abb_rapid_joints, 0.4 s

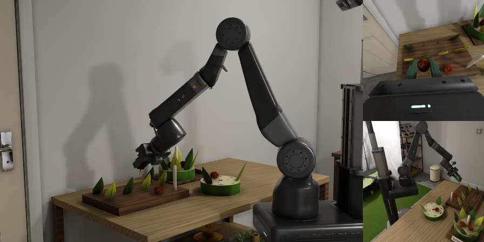R joints 18 34 96 94 -29 113, 551 -263 165, 48 -66 -59, -83 -55 -6, 31. Torso joints 450. Base. Camera 536 1431 533, -8 -99 -13, -100 8 -1
MoveAbsJ [17.6,33.8,95.9,94.0,-28.9,112.9], vmax, fine, tool0;
g_MoveTo 31.3;
Set_torso [449.6];
Set_base [0.0,0.0,0.0];

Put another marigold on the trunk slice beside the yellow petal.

MoveAbsJ [26.1,27.3,103.5,90.7,-29.2,116.7], vmax, fine, tool0;
g_MoveTo 30.5;
